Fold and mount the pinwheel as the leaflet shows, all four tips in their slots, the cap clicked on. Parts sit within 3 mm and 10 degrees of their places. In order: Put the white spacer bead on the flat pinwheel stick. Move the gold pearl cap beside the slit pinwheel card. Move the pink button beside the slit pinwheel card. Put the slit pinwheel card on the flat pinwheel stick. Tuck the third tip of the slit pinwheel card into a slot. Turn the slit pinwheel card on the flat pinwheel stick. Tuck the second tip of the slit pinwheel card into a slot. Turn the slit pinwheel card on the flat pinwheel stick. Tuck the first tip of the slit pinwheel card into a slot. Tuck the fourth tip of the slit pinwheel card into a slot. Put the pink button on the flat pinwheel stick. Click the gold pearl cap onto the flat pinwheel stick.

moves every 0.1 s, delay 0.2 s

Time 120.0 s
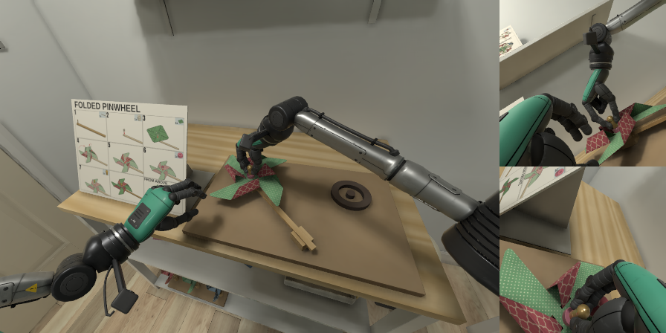C539 R494588352500600501429499570005t515536624i524557625m506556624r489543556l478541551e567551273 L462584319549561562462579452030t515476624i524431625m506431625r490460566l479461559e372528237 E517526

R501496499
hold
hold
hold
hold
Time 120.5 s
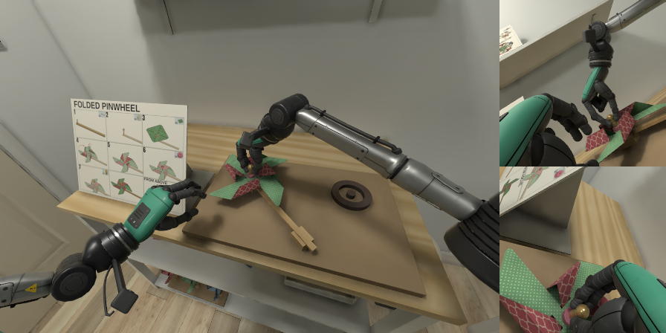C539 R494586351500600500429500570006t515536624i524557625m506556625r489543556l478541551e567551273 L462584319549561562462579452030t515476624i524431625m506431625r490460566l479461559e372528236 E517526

R500501500
R499502500
hold
hold
hold
R500500500t501505499i499497499m500499500
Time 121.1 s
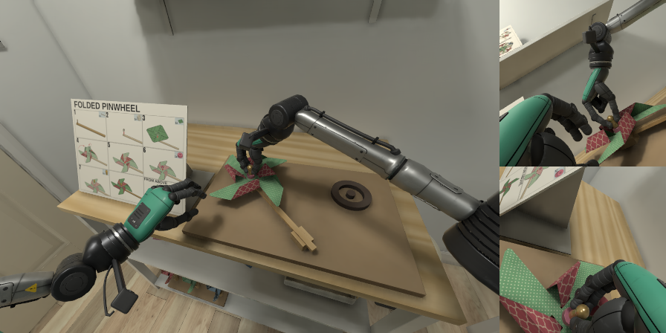C539 R494587352500600500429500570006t515536624i524557625m506556625r489543556l478541551e567551273 L462584319549561562462579452030t515476624i524431625m506431625r490460566l479461559e372528236 E517526

R500501500t500499500i500499500m500499500
Ri500501500m500501500
Rt500499500i500502500m500502500
Rt500498500i500503500m500503500
Rt500497500i500503500m500504500
Rt500492500i500509500m500509500r500500503l500500502
R500498500t500492500i500509500m500509500r500499504l500499503
R500489500m500507500r500498507l501498506
R500480500i499503500
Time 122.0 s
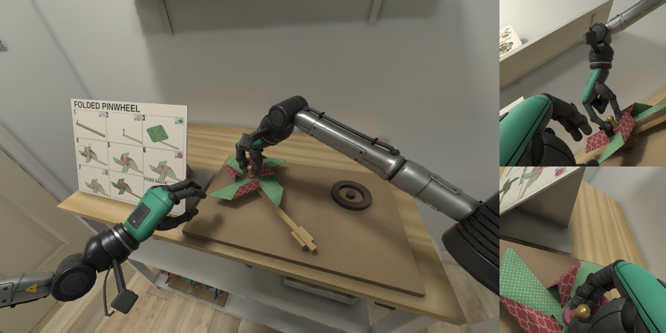C539 R494588352500600500429500570021t515529624i524565625m506564625r489542558l478541552e567551273 L462584319549561562462579452030t515476624i524431625m506431625r490460566l479461559e372528237 E517526

R500472499r500500503l500500503
R502471498r500500502l500500502
R513471497r500500502
R528476494e523490495
R543481491r500500502l501500501e535494490
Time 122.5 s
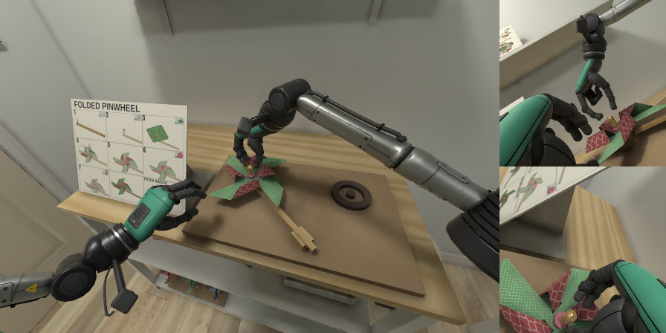C539 R495577351500600500429500570030t514525624i523569625m506569625r490541564l478540558e568546274 L462584319549561562462579452030t515476624i524431625m506431625r490460566l479461559e372528237 E517526

R550484488e539498486
R553487487e540501483
R553487487
R552488488
R547489488
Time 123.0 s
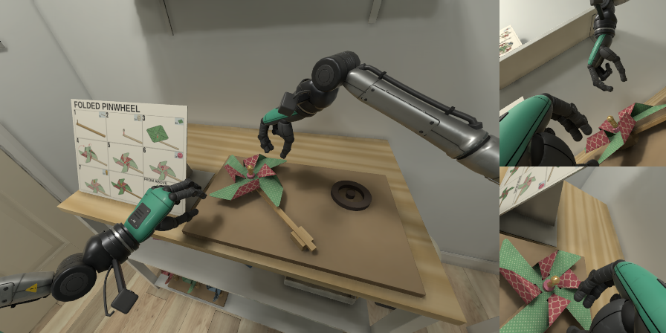C539 R514568347500600501429499571030t514525624i523569625m506569625r490541566l479539559e583545268 L462584319549561562462579452030t515476624i524431625m506431625r490460566l479461559e372528237 E517526

R537492490
R525494494
R512497497
R504498499
hold
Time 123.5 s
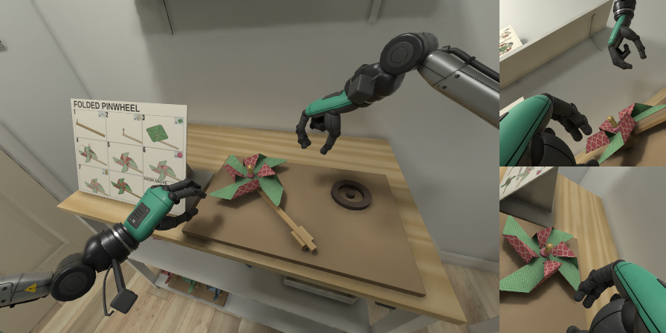C539 R535563342500600500429500570030t514525624i523569625m506569625r490541566l479539559e596545260 L462583319549561562462579452030t515476624i524431625m506431625r490460566l479461559e372528236 E517526

hold
R500500500
hold
hold
hold
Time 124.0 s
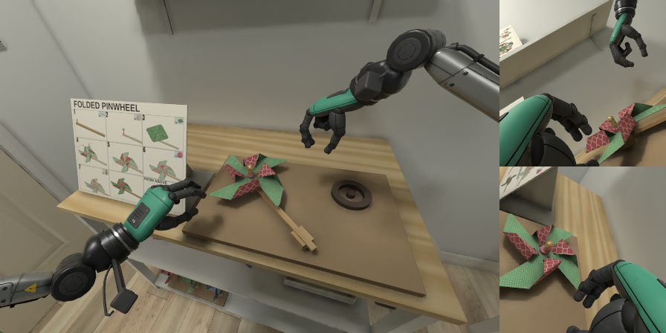C539 R536563341500600500429500570030t514525624i523569625m506569625r490541566l479539559e596545260 L462583319549561562462579452030t515476624i524431625m506431625r490460566l479461559e372528236 E517526

hold
hold
hold
hold
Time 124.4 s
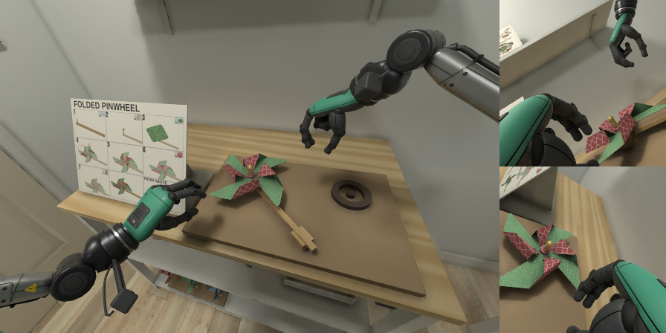C539 R536563341500600500429500570030t514525624i523569625m506569625r490541566l479539559e596545260 L462583319549561562462579452030t515476624i524431625m506431625r490460566l479461559e372528236 E517526

hold
hold
R500500500
done
